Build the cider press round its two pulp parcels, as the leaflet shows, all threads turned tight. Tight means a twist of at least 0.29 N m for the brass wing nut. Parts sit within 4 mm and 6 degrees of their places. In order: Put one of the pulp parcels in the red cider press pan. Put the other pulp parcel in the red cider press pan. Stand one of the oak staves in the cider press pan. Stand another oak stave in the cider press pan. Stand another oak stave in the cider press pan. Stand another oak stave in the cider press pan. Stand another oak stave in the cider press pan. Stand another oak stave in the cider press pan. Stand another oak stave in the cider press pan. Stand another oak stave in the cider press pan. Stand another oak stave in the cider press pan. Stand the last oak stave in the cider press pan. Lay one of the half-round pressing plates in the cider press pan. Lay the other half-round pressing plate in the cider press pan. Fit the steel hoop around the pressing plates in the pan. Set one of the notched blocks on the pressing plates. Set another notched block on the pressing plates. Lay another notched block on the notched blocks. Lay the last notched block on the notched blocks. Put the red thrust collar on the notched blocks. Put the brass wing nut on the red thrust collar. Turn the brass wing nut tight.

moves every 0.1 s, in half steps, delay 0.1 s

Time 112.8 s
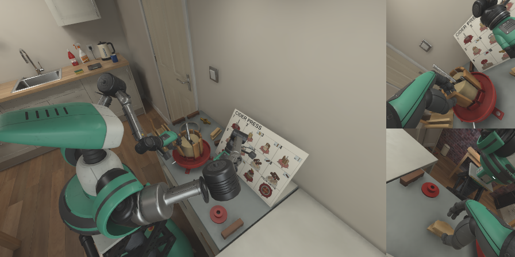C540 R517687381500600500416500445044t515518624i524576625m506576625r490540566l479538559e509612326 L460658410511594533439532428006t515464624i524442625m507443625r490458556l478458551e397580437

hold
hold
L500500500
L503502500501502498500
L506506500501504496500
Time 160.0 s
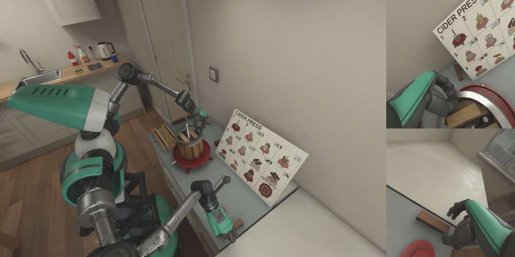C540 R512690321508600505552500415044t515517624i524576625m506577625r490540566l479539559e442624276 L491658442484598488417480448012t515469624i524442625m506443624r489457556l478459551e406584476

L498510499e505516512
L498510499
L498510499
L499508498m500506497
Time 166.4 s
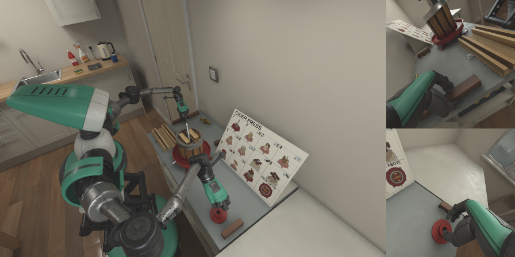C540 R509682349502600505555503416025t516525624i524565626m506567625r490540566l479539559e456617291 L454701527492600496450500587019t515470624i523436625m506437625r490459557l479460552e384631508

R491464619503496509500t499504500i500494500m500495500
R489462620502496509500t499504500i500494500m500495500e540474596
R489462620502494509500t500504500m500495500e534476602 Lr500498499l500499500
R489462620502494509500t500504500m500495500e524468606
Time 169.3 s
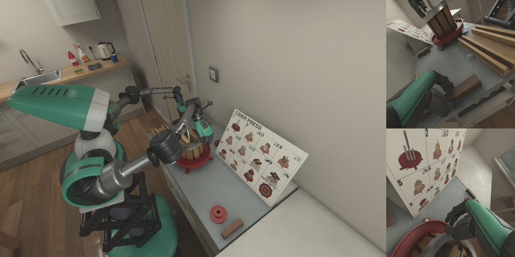C540 R498666423484599507560515421004t515537625i523557625m506556625r490540566l479539559e465606359 L454701527492600495450500587019t515470624i523436625m506437625r490457556l478458551e384631509

hold
R507476492t500499499i500501500m500502500 L501474496
R513460477t500493499i500507500m500507500 L504448487
R518474441499502496500t500488499i500512500m500512500 L513432456498500501500
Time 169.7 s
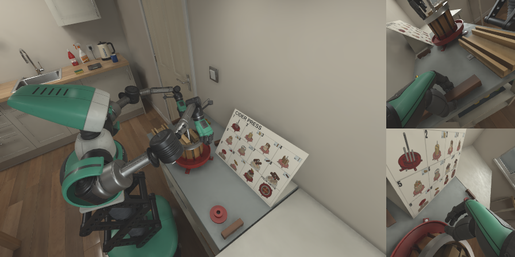C540 R499664422484599507560515421005t515537624i523557625m506557625r490540566l479539559e465606359 L454699526492600495450500587019t515470624i523436625m506437625r490457556l478458551e383630509

R514510406500502494500t500483500i500516500m500516500e509468415 L521436423497500503500e484464505
R513532383500504494500t500485500i500514500m500514500e507470395 L530438402496500505500
R512534378500504494500 L533436397498498506500
R511536380498504493500 L531440397
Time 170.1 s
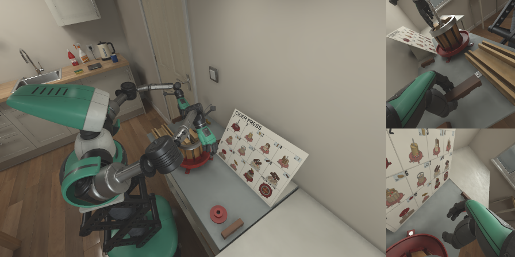C540 R502665404488599507559513420039t515520624i523574625m506574625r490540566l479539559e467600344 L459686511489599494450500587019t515470624i523436625m506437625r490457556l478458551e380624510

R513534383498504493500 L531438399497498503500
R513534383498504493500 L529440398494498505500
R513534383498504493500 L531440399494498505500e522472490
R511534382499504491500 L530440396496498505500e531468487
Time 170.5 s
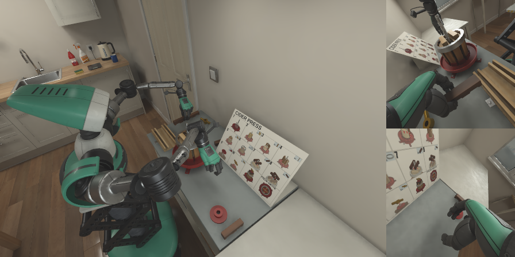C540 R505673381494600507558509419044t515517624i523576625m506576625r490540566l479539559e466601322 L465674491486599492449500586019t515470624i523436625m506437625r490457556l478458551e381619509

R511534380499504491500 L530440396496498505500e534468483
R513532383499504491500 L530438394496498505500
R511536382497504491500 L528440396494500505500
R510536384498504493500e456560405 L528444396494500506500
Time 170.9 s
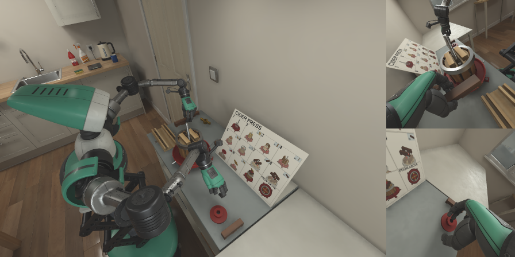C540 R508679357500600506556505417044t515517624i523576625m506576625r490540566l479539559e461605303 L471662470483598489448500586019t515470624i523436625m506437625r490457556l478458551e387613506

R513534383498504493500e449572407 L529446396494498505500
R513534381498504493500e440570415 L531452397e546468466
R512534386498504493500e437554431 L529466406e540472466
R509528409497504495500 L518494434e528486477
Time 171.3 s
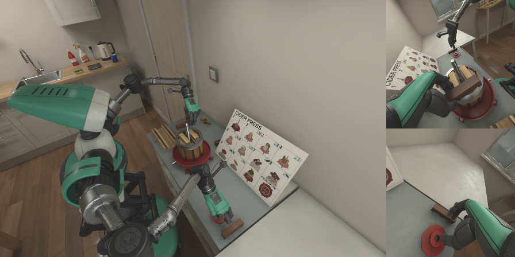C540 R511687333505600505554502416044t515517624i523576625m506576625r490540566l479539559e450618284 L477652449480597487448501585019t515470624i523436625m506437625r490457556l478458551e396608500

R506520433497502495500 L509518465501500498500e516502490
R502510465 L501524490
hold
hold
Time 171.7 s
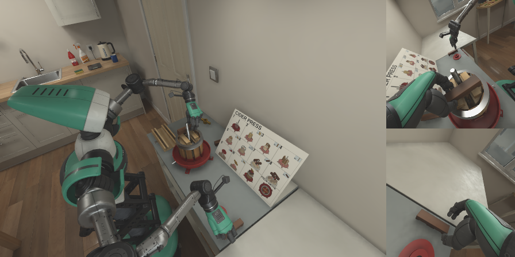C540 R512690321507600504553500415044t515517624i523576625m506576625r490540566l479539559e442624276 L479654443481597487448501585019t515470624i523436625m506437625r490457556l478458551e400607497

L500498500
hold
hold
hold
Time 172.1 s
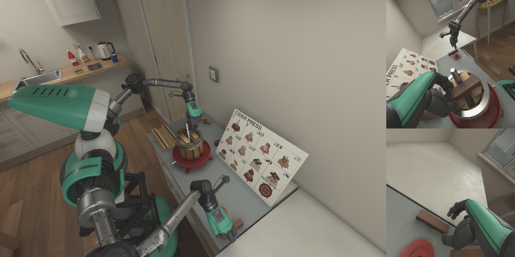C540 R512690321508600504553499415044t515517624i523576625m506576625r490540566l479539559e442624276 L479654443481597487448501585019t515470624i523436625m506437625r490457556l478458551e400607497

L499502502
L501506502498504501500
L503510503498506501500
L503510503496508501500
L500506500
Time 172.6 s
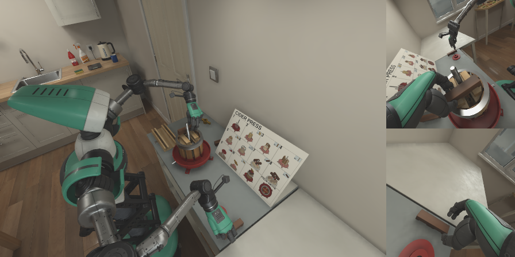C540 R512690321508600504553499415044t515517624i523576625m506576625r490540566l479539559e442624276 L479655443480597486450502587019t515470624i523436625m506437625r490457556l478458551e401608497

L495502496
L493502496
L495504496503500497500
L496504499506500494500
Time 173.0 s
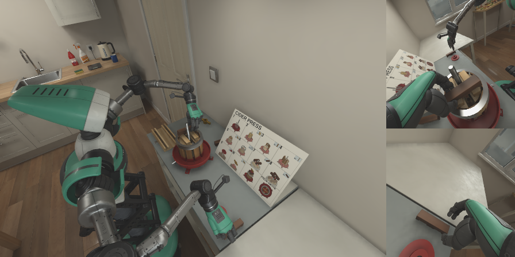C540 R512690321508600504553499415044t515517624i523576625m506576625r490540566l479539559e442624276 L479656443480597485452503587019t515470624i523436625m506437625r490457556l478458551e401609497

L495500496507500490500
L493498496505500491500t503477492i498514495
L493500496
L494500498503500497500
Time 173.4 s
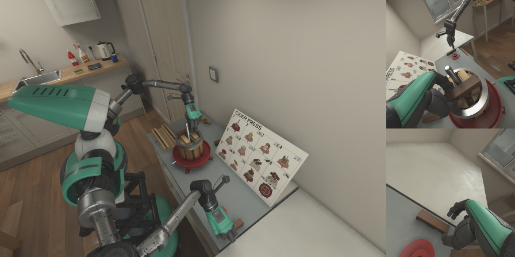C540 R512690321508600504553499415044t515517624i523576625m506576625r490540566l479539559e442624276 L478657442486598490452502588019t515470624i523437625m506438625r490457556l478458551e399608498

L496502499504500493500
L498502499504500493500
L501502502
L503502503501500498500
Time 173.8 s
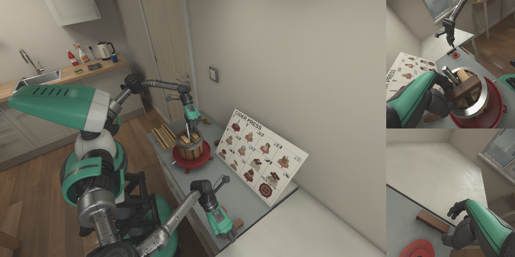C540 R512690321508600504553499415044t515517624i523576625m506576625r490540566l479539559e442624276 L478657442489599492452502588018t515471624i523437625m506438625r490457556l478458551e398608499

hold
hold
Li498513496m500510496
L500502500t501489497i499506498m500505498
Lt500501500i501500500m499500500
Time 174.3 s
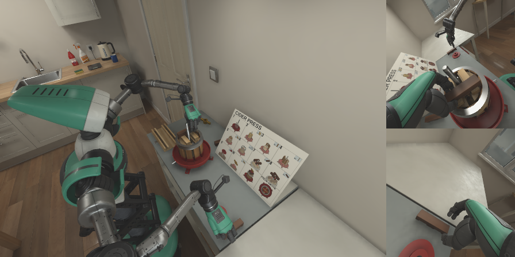C540 R512690321508600504553499415044t515517624i523576625m506576625r490540566l479539559e442624276 L478657442490599492452502588018t515471624i523437625m506438625r490457556l478458551e398608499

Li500499500m500499500
L500504500t500501500i500498500m500498500
Lt500501500i500498500m500497500
L499498502t500503500i500497500m500496501
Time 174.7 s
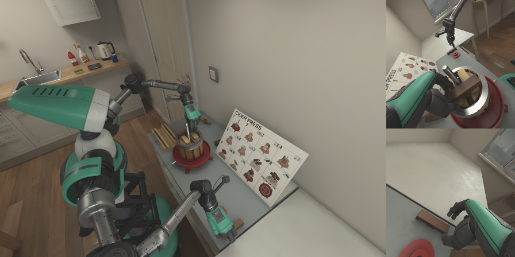C540 R512690321508600504553499415044t515517624i523576625m506576625r490540566l479539559e442624276 L478658442490599492452502588022t515473624i523435625m506437624r490457556l478458551e398608499

L502472507502500501500t500504500i500496500m500492501r500500503l500500502
L500446521502498499500m500492501r500500504l501502505e490478499
L481440555503494497500m500495500r500502504l500501503e460476515
L456456591504490495500i500499500m500499500r500502506l501502505e426490536
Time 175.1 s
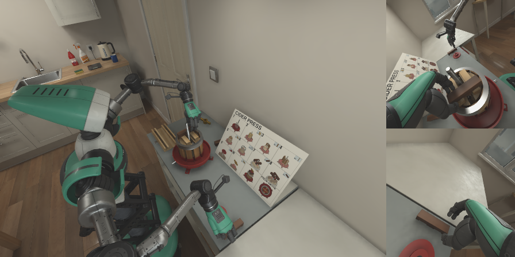C540 R512690321507600504553499415044t515517624i523576625m506576625r490540566l479539559e442624276 L478653444490599493452502588031t515477624i523431625m506430625r490457558l478459553e397606499

L431476609506486495500m500501500r500503504e400506547
R499496502 L417486608506482494500r500501504l501501504e384514546
L408498602507482496500
L405500599507484496500r500500502
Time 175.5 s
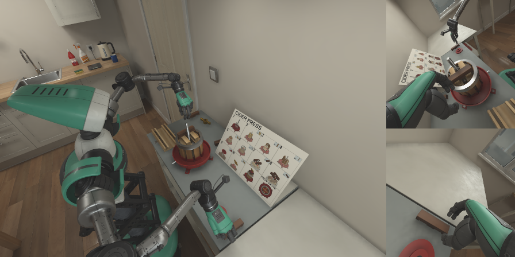C540 R512690322507600504553499415044t515517624i523576625m506576625r490540566l479539559e442624276 L467647463495600495444501583033t515477624i523430625m506429625r490460564l479461558e379606507

L405502599507484496500t500499500l500500501
L410500596506486495500
L426498584505490497500
L449496566
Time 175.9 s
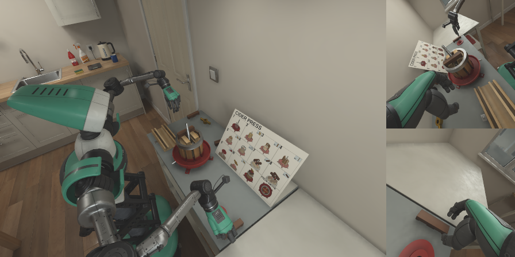C540 R512690321507600504553499415044t515517624i523576625m506576625r490540566l479539559e442624276 L448647482500600499435500576032t515477624i523430625m506429625r490460566l479461560e355616512

L474496536
hold
L500500500
L500500500
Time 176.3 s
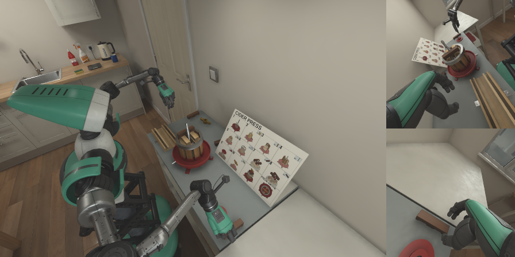C540 R512690321508600504553499415044t515517624i523576625m506576625r490540566l479539559e442624276 L441647491500600500433500575032t515476624i523430625m506429625r490460566l478461560e349620511

hold
Lt500502500i500496500
Lt499516502i501481500m500490501r500500506l501500501
Lt499537498i500464495m500471498r499493527l501501514
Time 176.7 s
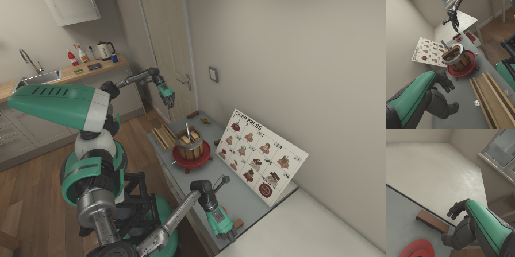C540 R512690321508600504553499415044t515517624i523576625m506576625r490540566l479539559e442624276 L441647491500600501433499575032t515476624i523430625m506429625r490460566l478461560e349619511

Lt500551487i498450484m499454491r496456548l497480540
Lt499542483i497463485m498452483r494419535l492438539
Lt498526484i497479489r495422513l489416510
Lt500511490i499490493r503453494l494436489
